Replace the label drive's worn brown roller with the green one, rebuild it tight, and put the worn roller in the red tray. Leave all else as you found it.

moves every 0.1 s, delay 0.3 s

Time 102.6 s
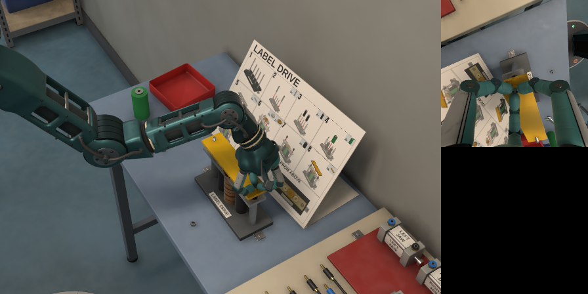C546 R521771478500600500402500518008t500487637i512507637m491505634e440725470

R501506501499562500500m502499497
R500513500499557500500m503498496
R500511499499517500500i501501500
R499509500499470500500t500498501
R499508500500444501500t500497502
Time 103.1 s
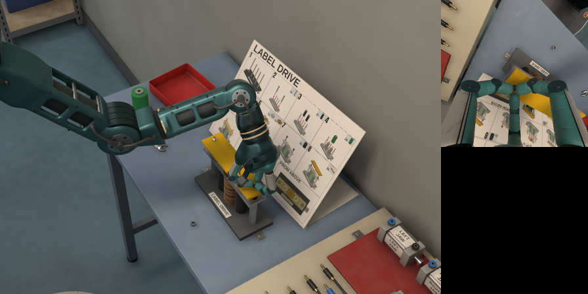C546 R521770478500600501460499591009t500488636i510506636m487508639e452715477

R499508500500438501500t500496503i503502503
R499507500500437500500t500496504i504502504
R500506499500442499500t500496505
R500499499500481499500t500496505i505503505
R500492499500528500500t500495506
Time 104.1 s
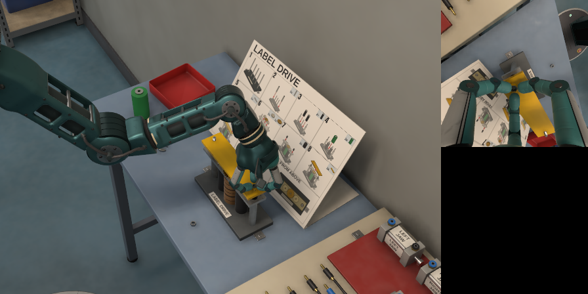C546 R521769477499600500424499565013t500484639i514508639m489506637e445721475

R500506500500470500500
R499503500500444500500
R499500500500438500500t500501499i498499499
R500501500500437500500t500502499m501499499
R500500500500442499500i498499499
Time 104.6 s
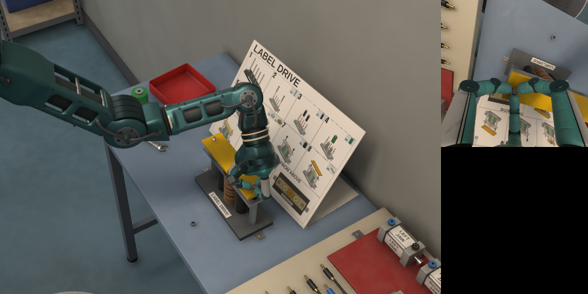C546 R521773477500600500444500583011t500486637i512507637m488507637e446721475

R500493500501482498500
R500485500501528499500i498499499
R501486500500555499500t500503498i498499499m502499499
R501494501499559499500t500501500i499500500
R501498500499540499500t500499500m500500501
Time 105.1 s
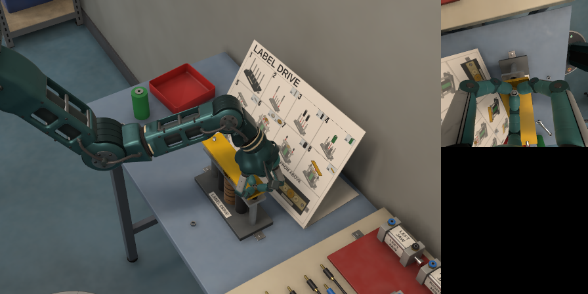C546 R521771477499600500404499528010t500487637i511507637m488507637e441725471

Ri501500501m499500501
Rm499500500
R500500500500500500500
hold
hold
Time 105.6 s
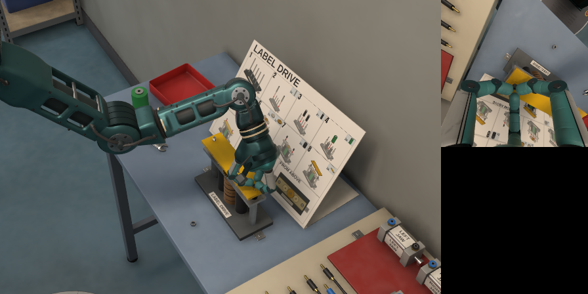C546 R521768477500600500442500582008t500487636i510506636m489506637e447720476

hold
R500500500
R500500500500510500500t500495500i505503499m496503500
R499500500500530501500t500494500m495503500
R500500500500546501500i505503500
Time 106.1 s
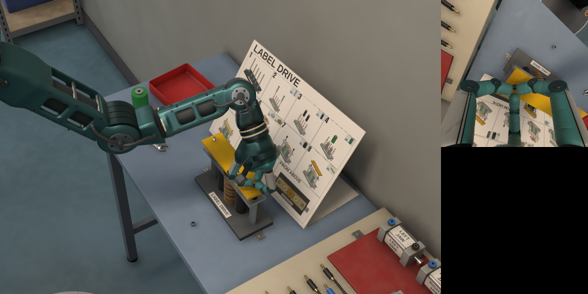C546 R521768477501600500442500582009t500487636i511506637m489506636e447719476

R500500500500553500500
R500503500500544500500
R500510499500524500500
R500513499
hold
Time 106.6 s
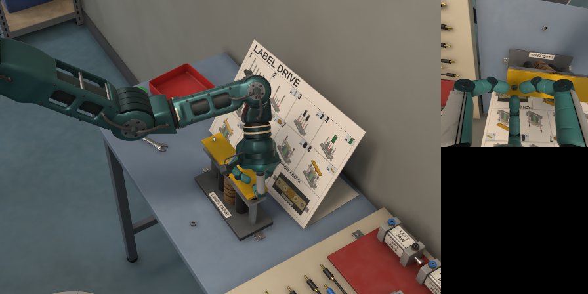C546 R521768477500600500504500600020t500481636i516509636m484509636e459707479

hold
hold
R500501500
hold
hold
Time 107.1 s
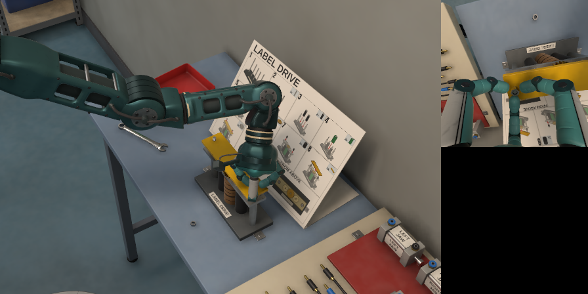C546 R521772477500600500517500599021t500481636i516509636m484509636e460705479

hold
Rt500505500i496498500m504498500
hold
Rt500505500i496497500m504498500
Rt500504500i495497500m504498500
Rt500501501i499500500m502499500
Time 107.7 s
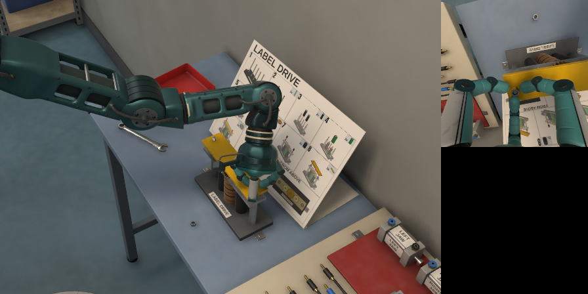C546 R521772477500600500517500599017t500483636i515509637m485508636e460705479

Rt500502498i495497496m504498497
Rt500505495i491495492m509495493
Rt500507494i489494491m511494491
R500500500500492500500t500504497i492495494m508495494
R500499500500474500500m507496495
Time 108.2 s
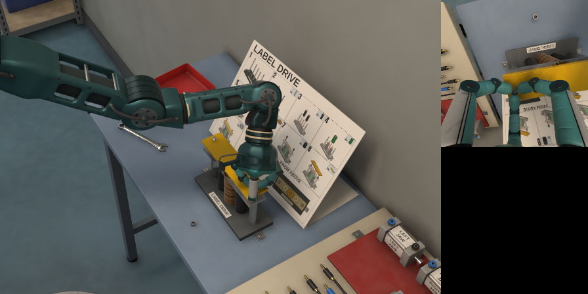C546 R521772477500600500516500599011t500487636i512507637m488507637e460705479

R500498500500460500500
R500498500500454500500t500505497
R500499500500454499500t500506496i491495493m508495494
R500499500500454499500t500507495i490494492m509494492
R499498500500454499500i489494492m510494492
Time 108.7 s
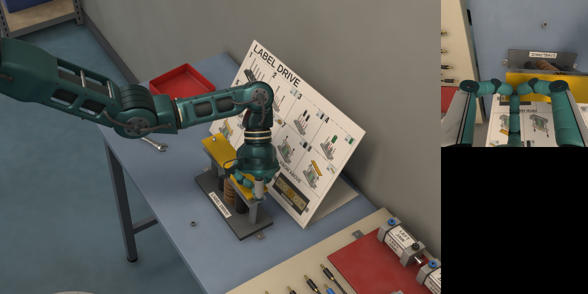C546 R521772477499600500476500597008t500487635i511506635m489506635e452715477

R499499500500454500500
R500500499500454500500
R500501499500454500500
R500498499500462499500
R500492499500480499500
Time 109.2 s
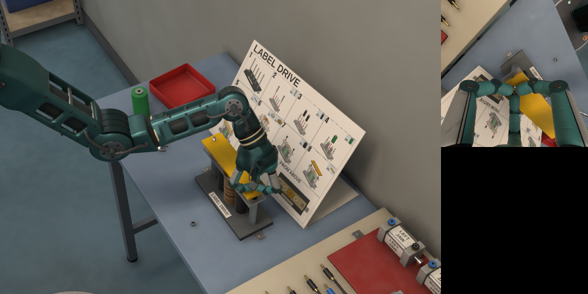C546 R521772478500600500412500547008t500488635i511506635m490506635e441725472

R497487498500495500500
R490485494500502501500t500506496i492495494m508495495
R481491487500505501500t500504498i494496496m506496497
R472505479500508500500t500505497i493495495m506496496
R467519475500510500500t500506496i492495494m508495494
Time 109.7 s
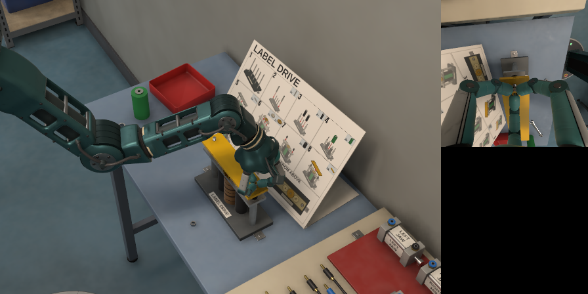C546 R520768477500600500400500507008t500488635i511506635m490506635e439727469

R467530476500512500500t500507495i491494493m509494492
R471537479500513500500t500506496i492494494m508494494
R475542483500513501500t500504497i494495496m506496496
R480546486500512501500
R484549489500512500500i494495495m506496496
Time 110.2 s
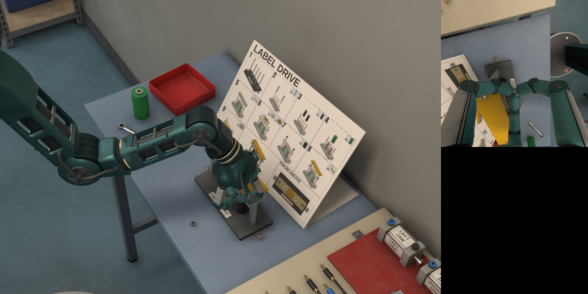C546 R505775466501600500403501523008t500488635i511506635m490506635e423735464

R488549491500511500500t500505497i493495495m507495495
R492547494499510500500t500506496i492494493m508495494
R496540497499507500500t500507495i491493492m509494493
R498529500500504499500i490493492m509494493
R500517500500502499500i490493493m509494493
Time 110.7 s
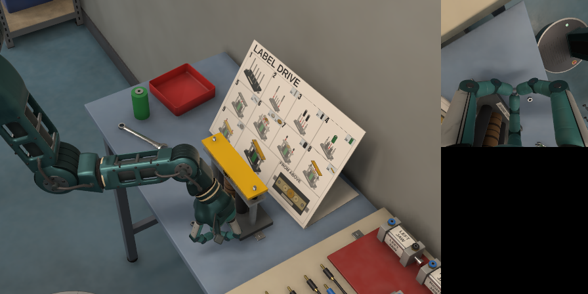C546 R497800459500600501410499544008t500488635i511506635m490506635e415737463

R500507500t500506496i492494494m508494494
Rt500504498i494495496m506496496
Ri494495496m506496496
R500500500i494495496m506496496
Ri494495496m506495496
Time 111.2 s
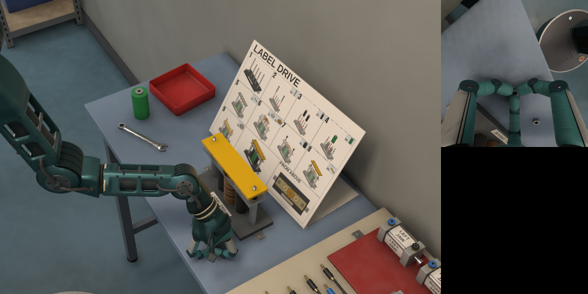C546 R496811459500600500413500549008t500488634i511506635m490506635e416737464

Rt500505497i494495496m506495496
Ri494495495m506495495
Ri494495495m506495495
Rt500503498i497497497m503497497
Rt500501500i499500500m501500500
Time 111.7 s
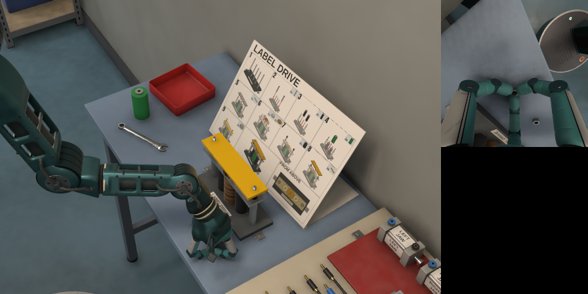C546 R496811459500600500413500549008t500488635i511506636m489506635e416737464

Rt500499500i501500500m499500500
Rt500498500i501501500m499501500
Rt500498500i502501500m498501500
Rt500497500i502501500m498501500
Rt500494500i506503500m494503500
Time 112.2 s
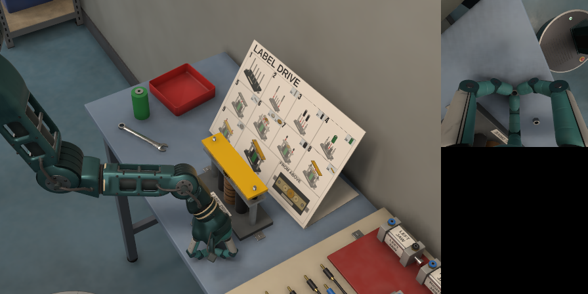C546 R496811459500600500413500549011t500486636i512507636m488507636e416737464

Rt500494501i506504501m494504501
Rm495503501
Rm498501501
hold
hold
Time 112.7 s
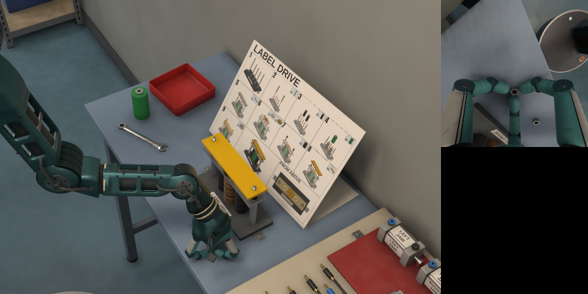C546 R496811459500600500413500549023t500480636i517510636m483510636e416737464

R500489500t500496501i503502501m497502501
R500475501t500490501i509505501m491505501
R502460503t500487503i512507503m488507503
R502452506t500487508i513508510m486508510
R504448511t500484515i511506514m488507514
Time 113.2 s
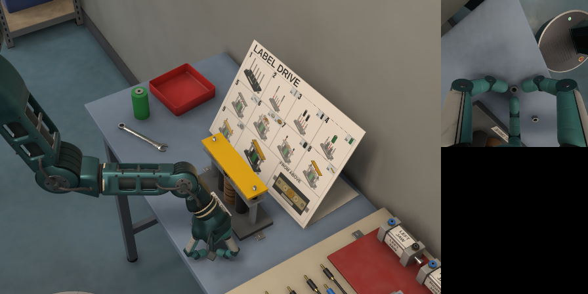C546 R496806459500600500413500549032t500475637i521512637m479512637e415737464

R506449516t500483512i511506510m489507510
R509451521t500485507i512507507m487507507
R512452526
R514456531
R515460535
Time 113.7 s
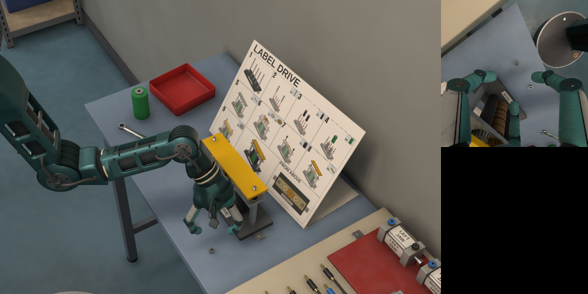C546 R498780466501600500413501549077t500451652i540523651m460523651e418736466

R516466539
R517473542
R518486544
R517499541
R513517531
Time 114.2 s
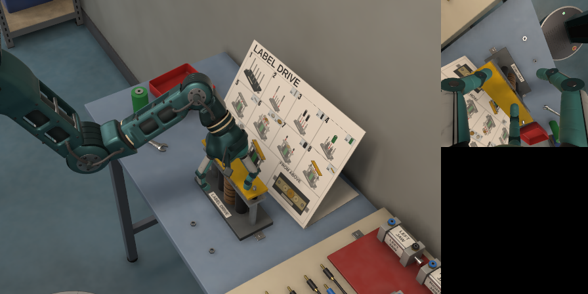C546 R506761484500600500413500549089t500447652i545526653m454527653e433729475

R508530519
R503531509
R501523503
R500512500
hold
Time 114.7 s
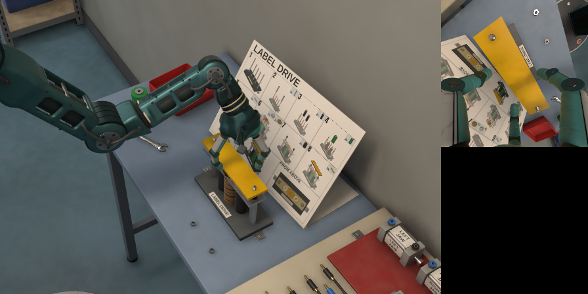C546 R512769499500600500413500549089t500447652i545526653m454527653e437725482

hold
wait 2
Rt500506500i495497500m505497500
Rt500511497i491495496m509495497
Rt500511495i490494495m510494495
Rt500502500i497498500m503498500
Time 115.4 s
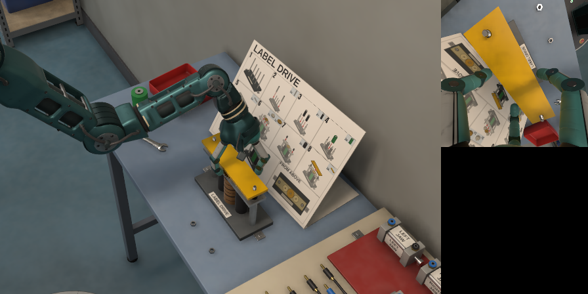C546 R512772499500600500413500549089t500447652i545526653m454527653e437726481

Rt500503502i493496501m505497501
Rt500507501i487492500m510494500
R500494500i486492498
R500485500t500512498i482490497m514492497
R500475499
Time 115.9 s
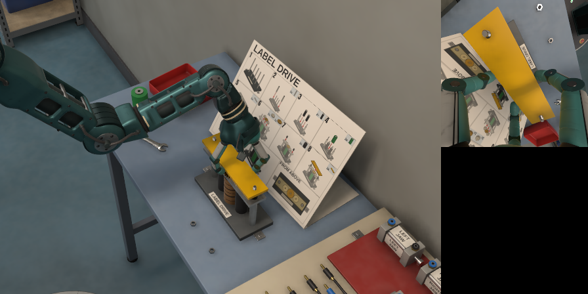C546 R512772499500600500413500549074t500455652i541524652m462522652e437726481

R499469498
R494472493
R488480484
R481495474
R477511466
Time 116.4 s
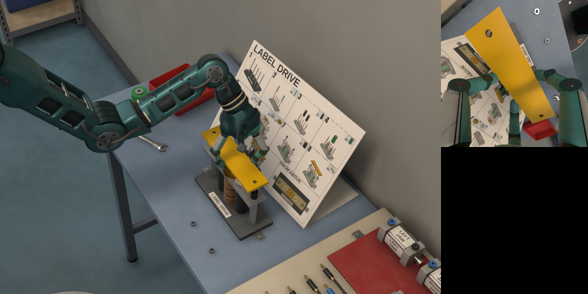C546 R512762498501600500413500549068t500461651i542524653m466520651e438725481

R475526464
R477535467
R480541471
R483545476
R486549481
